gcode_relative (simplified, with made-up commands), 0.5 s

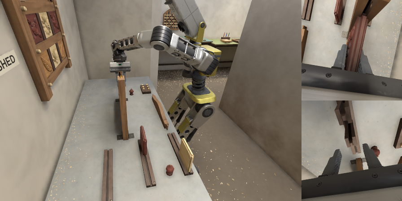R 502 -453 160, 0 25 -97, -100 -1 0, 50. L 496 132 311, 0 47 -88, 100 1 0, 23. Base. Camera 509 930 695, -19 -83 -53, -98 21 3

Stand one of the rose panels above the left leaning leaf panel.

T2 G91 G1 X-0.1 Y4.3 Z-10.3 A0.0 B0.0 C0.0 S0.2
